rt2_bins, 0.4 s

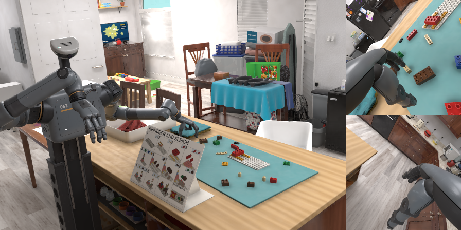R 495 -102 408, 0 0 -100, 100 0 0, 96, tips 17 -13 122, 29 106 123, 6 107 125, -18 107 121. L 169 626 101, 0 1 -100, -39 -92 -1, 77, tips 16 0 123, 28 -93 124, 6 -94 125, -13 -40 66. Base. Camera 1701 -639 862, -76 58 -30, 62 78 -8

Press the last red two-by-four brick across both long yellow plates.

0 128 128 128 128 128 128 0 128 128 128 128 128 128 128 128 128 128 128 128 132 65 113 127 128 84 51 128 128 128 128 128 128 128 128 128 128 128 128 128 128 128
